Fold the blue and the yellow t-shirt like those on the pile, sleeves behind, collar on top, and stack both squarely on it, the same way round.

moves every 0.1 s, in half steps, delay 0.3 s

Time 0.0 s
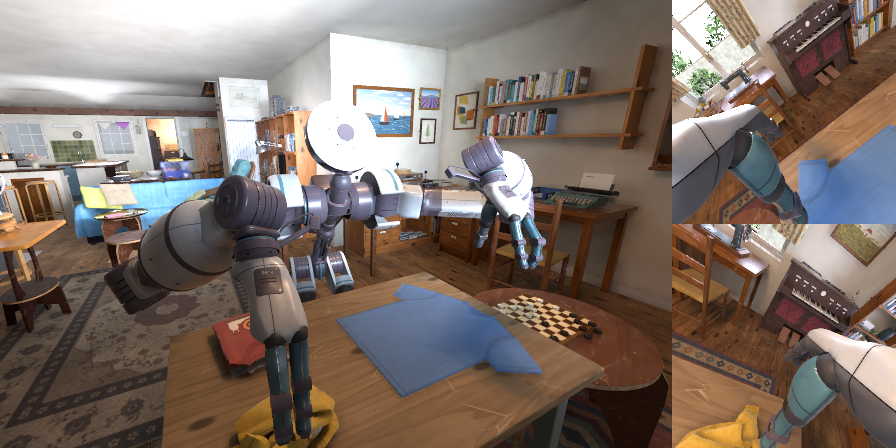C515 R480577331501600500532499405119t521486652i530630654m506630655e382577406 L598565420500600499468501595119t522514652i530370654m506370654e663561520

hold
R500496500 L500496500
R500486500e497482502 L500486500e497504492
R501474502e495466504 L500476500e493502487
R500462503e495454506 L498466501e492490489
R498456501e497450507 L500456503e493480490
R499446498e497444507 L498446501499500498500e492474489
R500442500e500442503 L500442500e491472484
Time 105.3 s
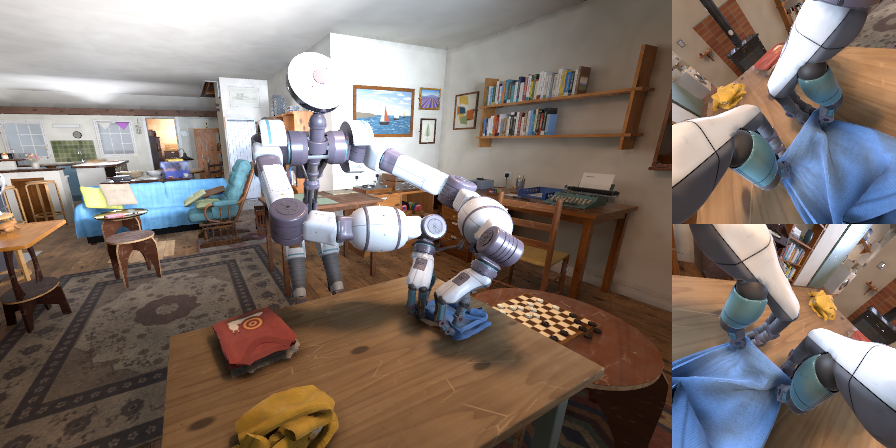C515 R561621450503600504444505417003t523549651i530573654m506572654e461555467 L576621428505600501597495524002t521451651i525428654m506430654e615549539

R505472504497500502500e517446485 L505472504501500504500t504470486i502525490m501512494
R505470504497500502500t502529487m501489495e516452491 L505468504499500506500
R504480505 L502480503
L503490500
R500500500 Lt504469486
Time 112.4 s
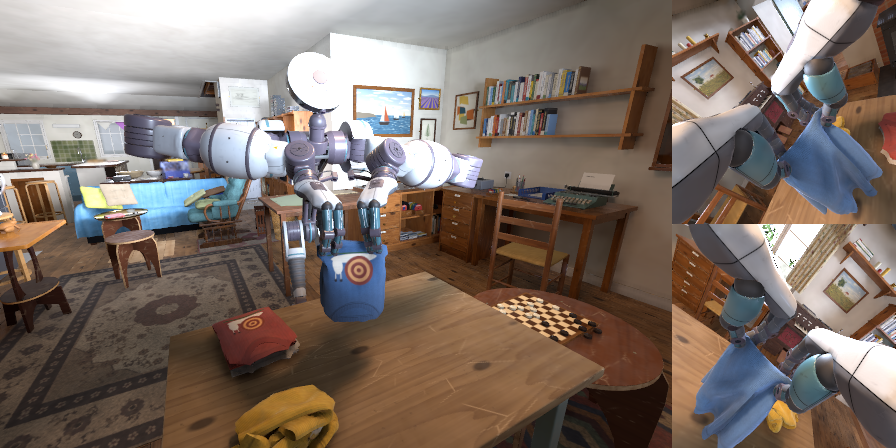C515 R491558412502597475544476413001t527550651i534573655m506570653e365494465 L517557414503597475528523593001t520451652i525428654m506430654e613527526

R452504475496484498500 L450502492494486499500
R452504475494484499500 L451502491493484497500
R454504477494484499500 L453502492495484496500
R452504475496484498500e460502534 L453504492495484496500e450506462
R452502475496486498500t499529487e463500534 L451504491494484499500e450504462
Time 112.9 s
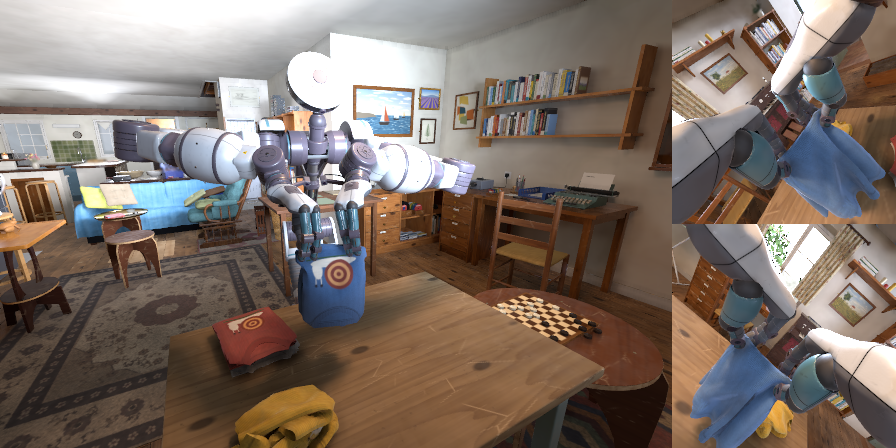C515 R479559405508595471555472421001t527550651i534573655m506570653e351497475 L504558411508595471515528595001t520451652i525428654m506430654e602531516

R452502475495486496500i495476490e465502533 L451504491494484499500e446504463
R452504475496484498500 L453502492493484497500e444506464
R451500474494484499500m501490496 L451500491493484497500e441504466
R454504477494486499500 L453504492496484498500e442502468
R459502481495488496500 L459504495495488496500e452484471
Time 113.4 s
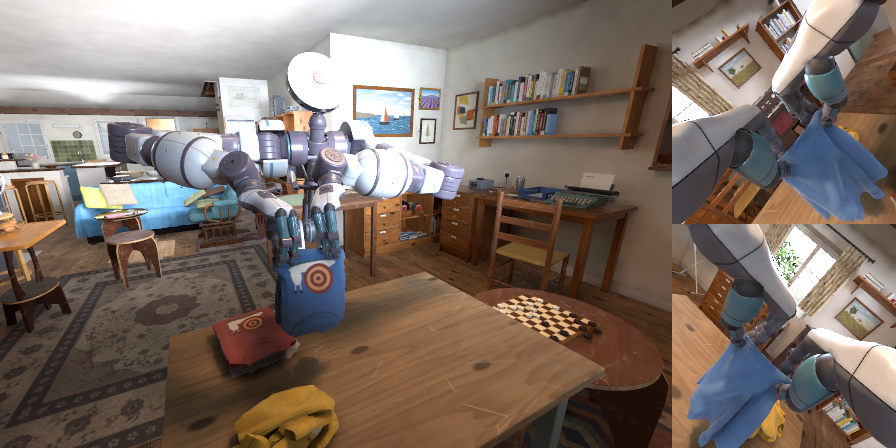C515 R465559398514594468566467433001t526550651i530574655m506569653e339498485 L490559409514594467500533594001t520451652i525428654m506430654e585533504

R466506487495490496500t501529486i500474489 L467506499495490496500e464484477
R470504490496492498500 L473504500495492496500e467492482
R473508490496494498500 L473506500495492496500e464502484
R473506490495494496500 L470506500495492496500e462504485
R471506491498494497500 L473506500495492496500e465502486
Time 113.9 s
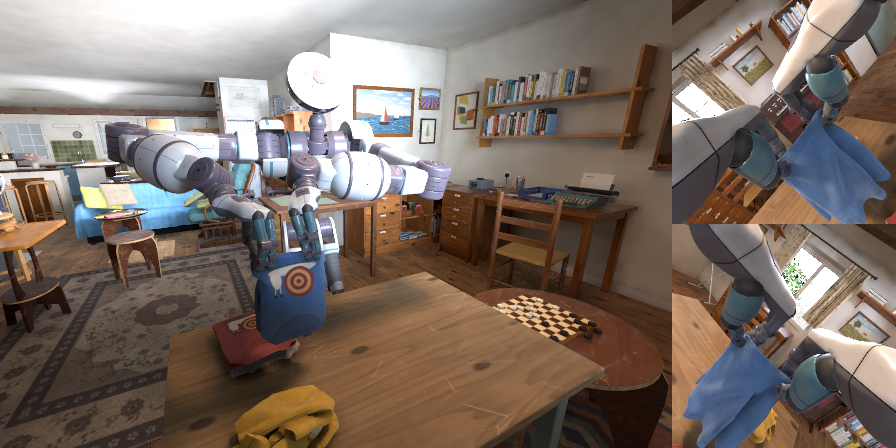C515 R456561394519592465573463442001t526550651i530574655m506569654e333498491 L480560407520592465490537592001t520451652i525428654m506430654e573531497

R480502492499496498500 L483504500
L496502501
hold
R503500498500500500500
hold
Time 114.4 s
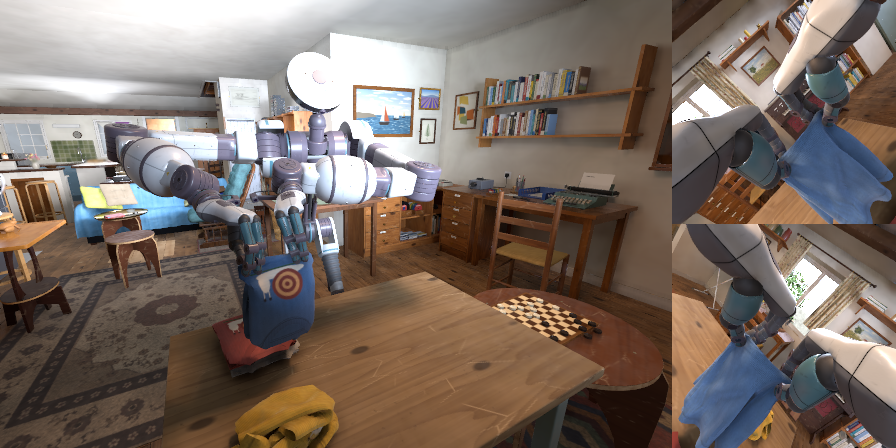C515 R451562393523590463575460447001t526550651i530574655m506569654e330498494 L474561407523590463487541590001t520451652i525428654m506430654e566532494

L503502500
hold
hold
R488502497499498498500 L491504501499496498500
R477504492496494498500 L478506501496494498500
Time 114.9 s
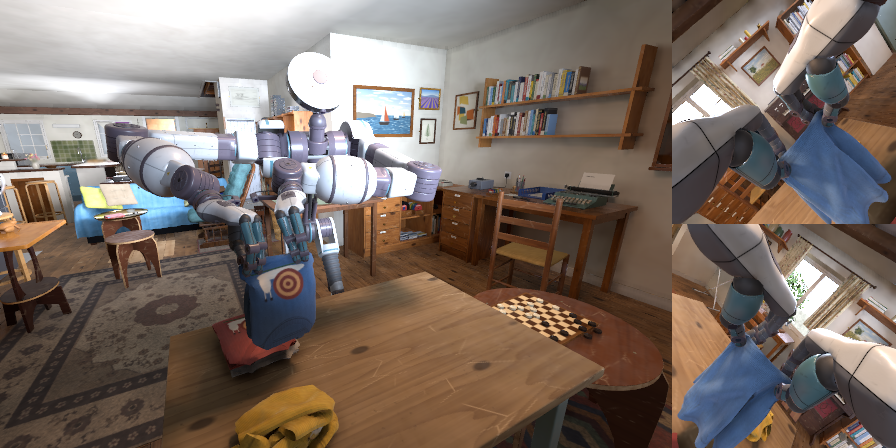C515 R451562392523590463575460447001t526550651i530574655m506569654e331498494 L474561407523590463487541590001t520451652i525428654m506430654e566532494

R469506491496492498500 L468508501495492496500
R470504490496494498500 L470506500495492496500
R483502493498496497500 L483504500
R495502496
R500500497500500500500
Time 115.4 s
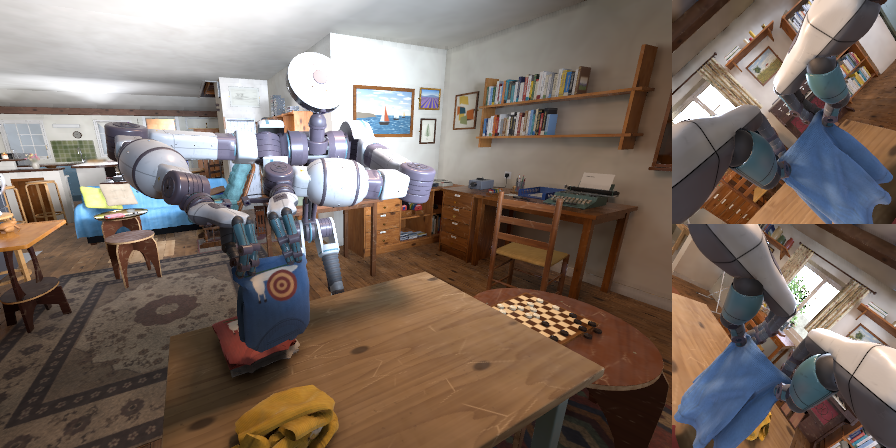C515 R446562391526589462576457452001t526550651i530574655m506569654e329497496 L468562407527588461483544588001t520451652i525428654m506430654e558533492

hold
hold
hold
hold
hold
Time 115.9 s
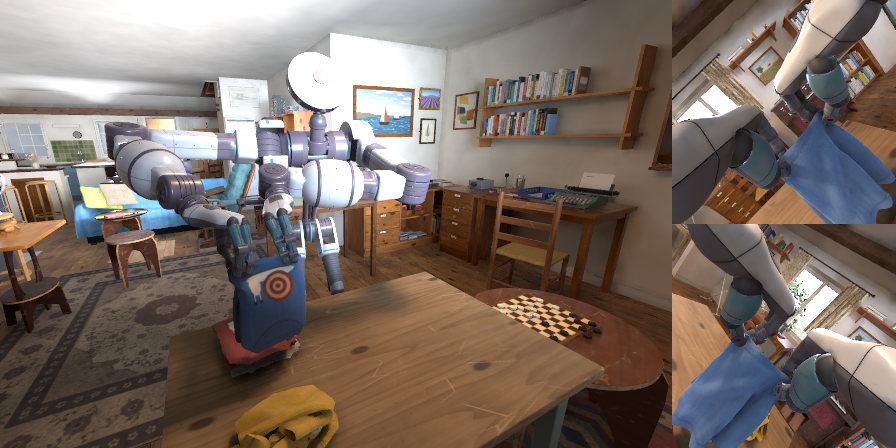C515 R446563391527588462577456453001t526550651i530574655m506569654e328497497 L468562407527588461482544588001t520451652i525428654m506430654e557533491

hold
hold
hold
hold
hold
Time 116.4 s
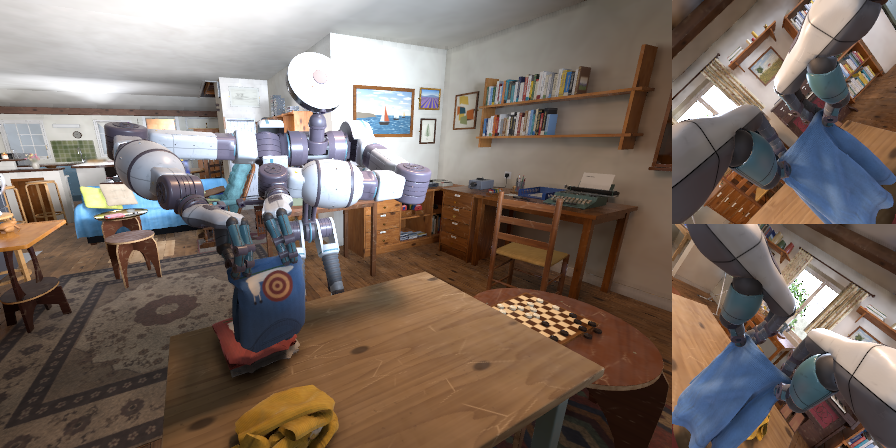C515 R445563391527588462577456453001t526550651i530574655m506569654e328497497 L468562407527588461482544588001t520451652i525428654m506430654e557533491

hold
hold
hold
hold
hold
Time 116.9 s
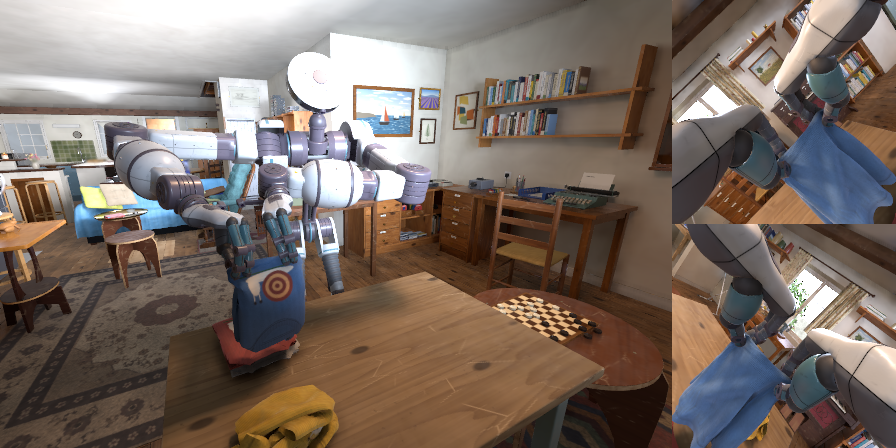C515 R445563391527588462577456453001t526550651i530574655m506569654e328497497 L468562407527588461482544588001t520451652i525428654m506430654e557533491

hold
hold
hold
hold
hold
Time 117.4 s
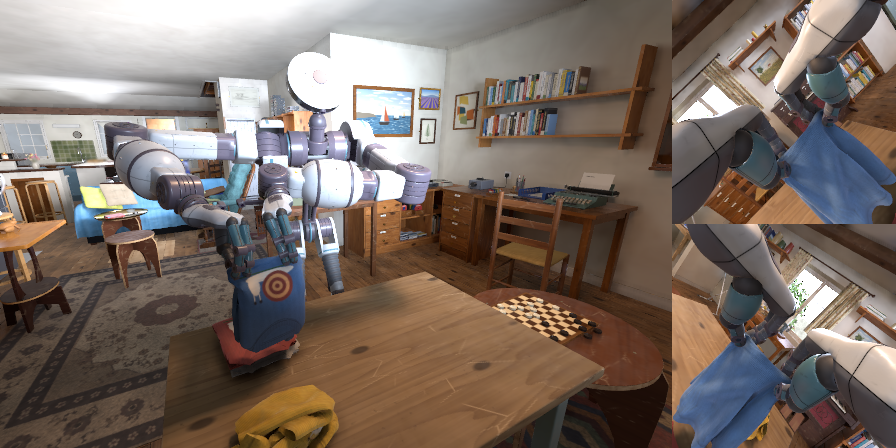C515 R445563391527588462577456453001t526550651i530574655m506569654e328497497 L468562407527588461482544588001t520451652i525428654m506430654e557533491

hold
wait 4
R500500497 L504502499
R503506490e504510495 L507508493
R504512482497500500500e507514490 L508514484499500498500
R505518476e511512485 L510518480
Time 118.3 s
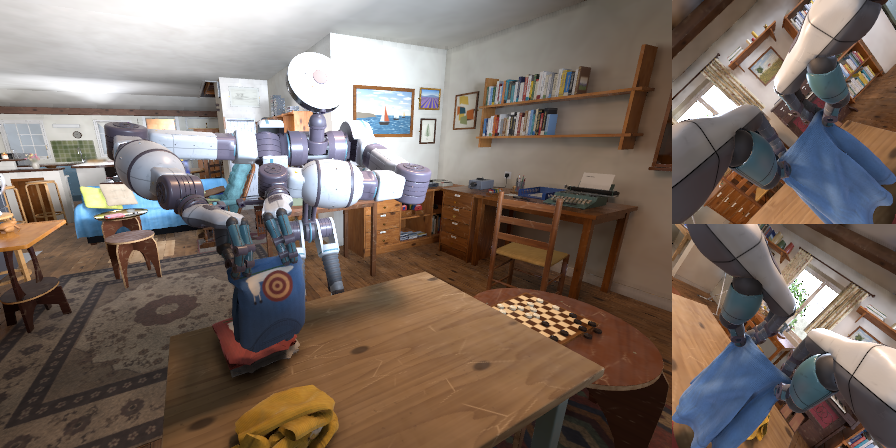C515 R445563391527588462577456453001t526550651i530574655m506569654e328497497 L468562407527588461482544588001t520451652i525428654m506430654e557533491

R507516475498500497500e513510483 L509516479498500497500
R506520478 L511520482
R505514479496502498500 L509514481496500498500
R502516486 L506520488e501502502
R500520493 L505522496
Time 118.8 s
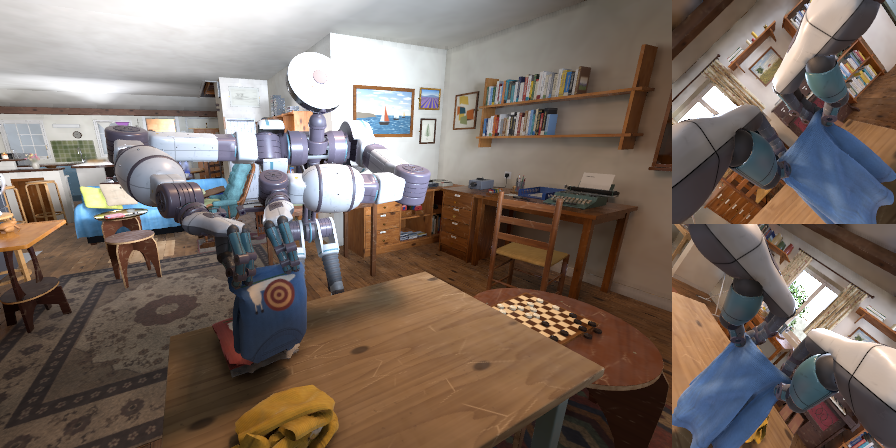C515 R447567386528587460576454454001t526550651i530574655m506569654e331501493 L469566402529587460483546587001t520451652i525428654m506430654e557534492

R499522496 L504520499
R499524496 L504524499
R499522496 L503524498
R499522498 L503524500
R492516506 L497516510
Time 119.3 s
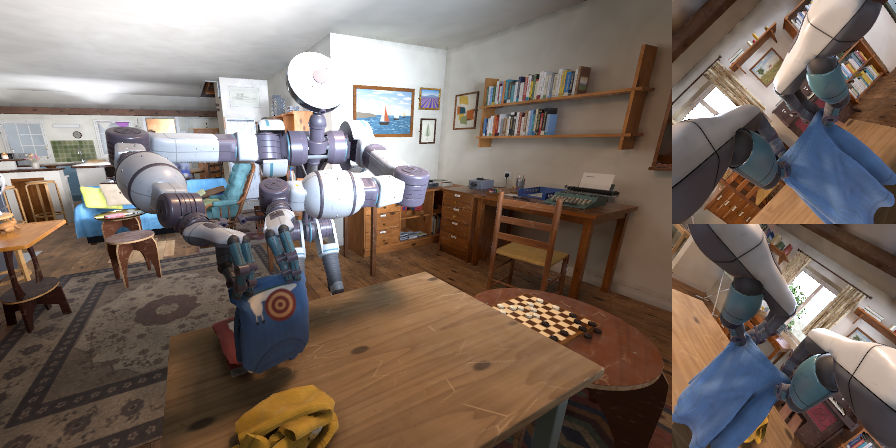C515 R448571384529586459576453454001t526550651i530574655m506569654e332502491 L470570400529586459483547587001t520451652i525428654m506430654e556536492

R486508515 L491510519
R485504521499500498500 L486506522499500498500e496502498
R485506521 L486506522498500497500e495500496
R482508520499500498500 L488508524e494504499
R485506521499500498500 L488508521499500498500e494506502
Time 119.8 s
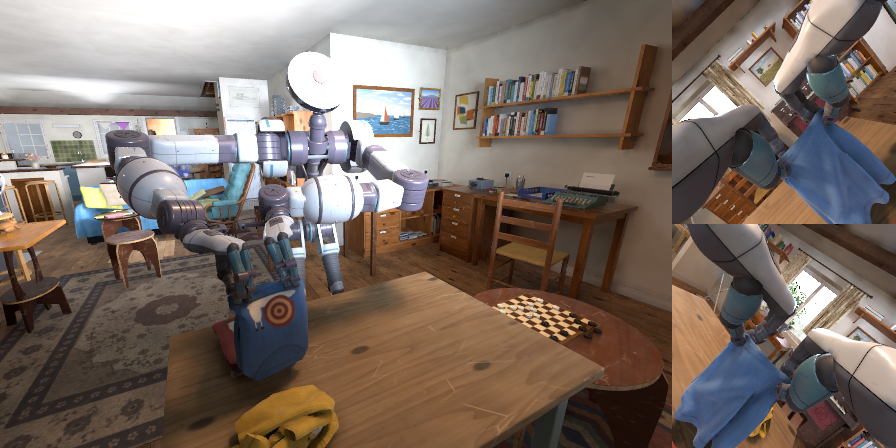C515 R446575386529586459576453454001t526550651i530574655m506569654e331504492 L468575402529586459483547587001t520451652i525428654m506430654e556539493

R485508521499500498500 L488508521e493506500
R485508521499500498500 L489508523499500498500e493506500
R486512522499500498500 L488510524e493508500
R485512521499502498500 L488512524499500498500e493508500
R485516521499502498500 L488516524498500497500
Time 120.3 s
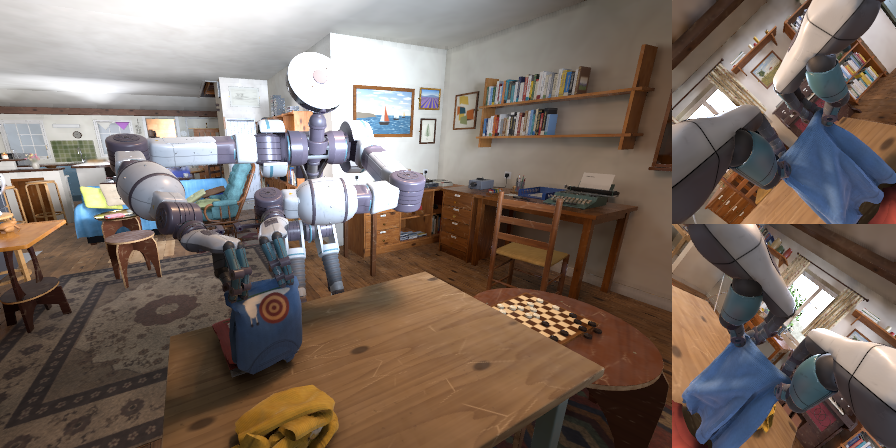C515 R442577392530585457575451456001t526550651i530574655m506569654e327507498 L464576407530585457484549586001t520451652i525428654m506430654e553540492

R485514521498500497500 L488514521
R485514521 L488514521499500498500
R485514521497500500500 L488516524499500498500
R485514521497500500500 L488516524499500498500
R485514521 L488514524498500497500
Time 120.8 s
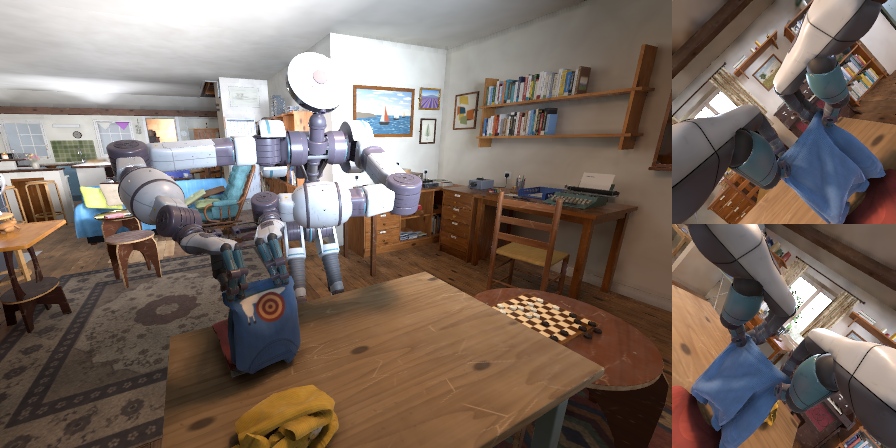C515 R438580398532584455574449457001t526550651i530574655m506569654e321512506 L460579414531583455485552584001t520451652i525428654m506430654e551543492

R484514519499502498500 L488514521e487504499
R484514519498500497500 L488514521e487502499
R489512515499500498500 L493510515
hold
hold
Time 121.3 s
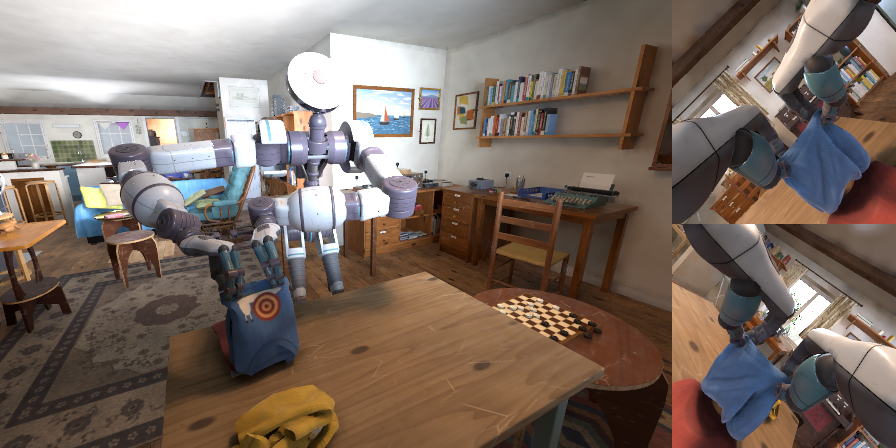C515 R434583403533582453574447458001t526550651i530574655m506569654e318516512 L456583419533582453486554583001t520451652i525428654m506430654e547545492

hold
hold
hold
hold
hold
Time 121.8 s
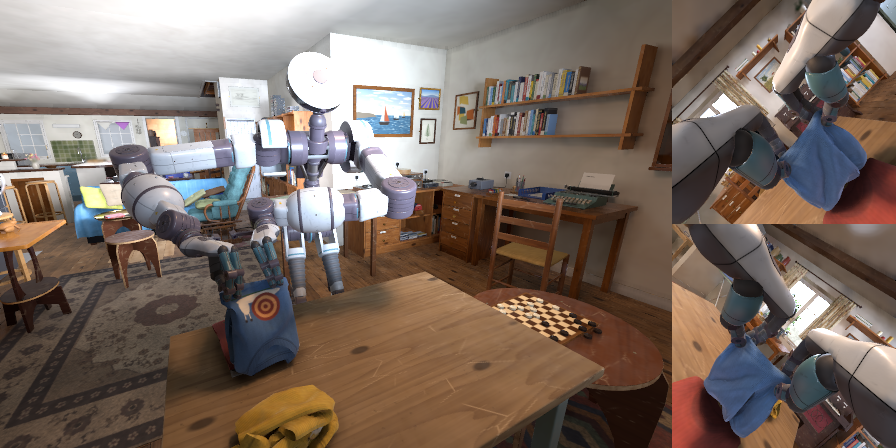C515 R434584404533582453574447458001t526551651i530574655m506569654e318516513 L456583420533582453486553583001t520451652i525428654m506430654e547545493

R495506504 L499506506499500498500e498516504
R491512509499502498500 L495512511e494532509
R490514510 L493514515e492540513
R488514511 L492510513499500498500e492536513
R488514514499500498500 L492512513e492534513
R489514513 L495514514e493534515
R491512509 L495512514499500498500e493534515
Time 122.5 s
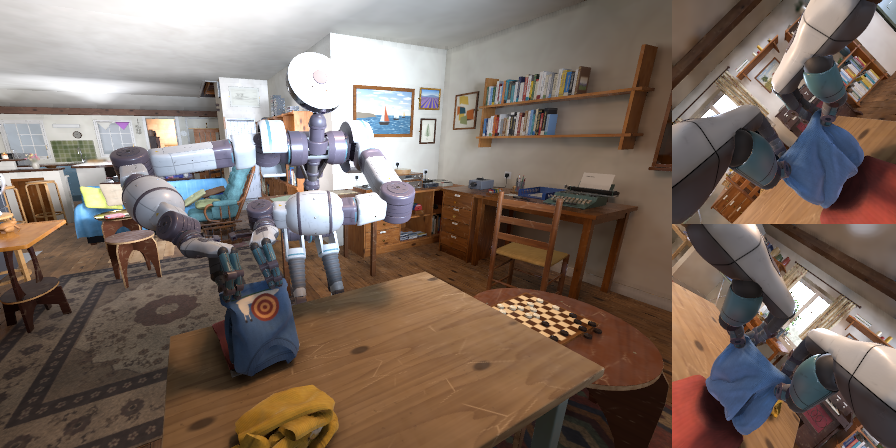C515 R433585406533582453573446458001t526550651i530574655m506569654e317518515 L455585422533582453486554583001t520451652i525428654m506430654e546550494

R493512510499500498500 L495514514e492536516
R493512510 L494514512499500498500e492536516
R491514511 L494512512e492532516
R491514511499502498500 L493514515499500498500e492524513
R491514511 L493514515e493522510
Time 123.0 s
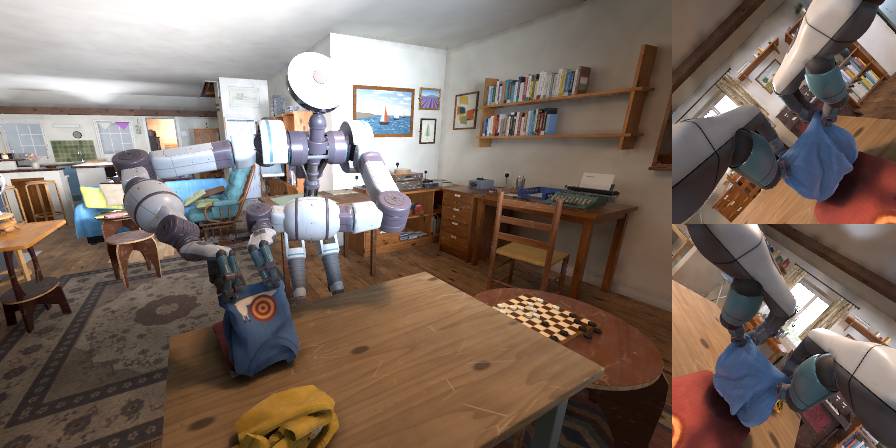C515 R430588410534581452573445459001t526551651i530574655m506569654e315521520 L452588425534581452486555582001t520451652i525428654m506430654e543561498

R489518515 L492516516499500498500e492532516
R487518517499500498500 L489516518e488540521
R486516518 L488516521499500498500e487534519
R484520519499500498500 L488520521498500497500e486538522
R486518518496500498500e493528532 L488520521e484544526
